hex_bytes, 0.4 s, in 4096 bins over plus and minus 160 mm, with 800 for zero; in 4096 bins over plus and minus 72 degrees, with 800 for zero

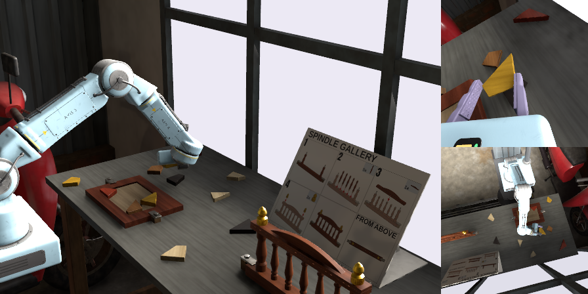R -145 762 1842, -20 52 83, 97 0 24, 57. Base. Camera 842, 0 36 93, 100 1 0

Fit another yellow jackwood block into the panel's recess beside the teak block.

77666672376980A86A4D0800800800
